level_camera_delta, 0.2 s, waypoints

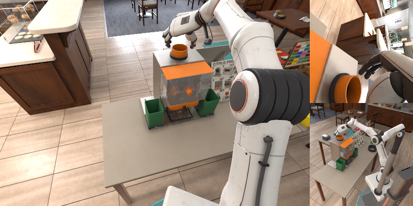R 136 370 759, 15 82 55, -96 0 26, 100, tips 21 5 177, 34 127 178, 9 127 178, -14 58 89, -31 56 80. Base. Camera 827, 0 74 67, 100 0 0

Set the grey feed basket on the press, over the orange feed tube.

R500475498500500500501t500499500m500500500r500500503l501500502 B500500500
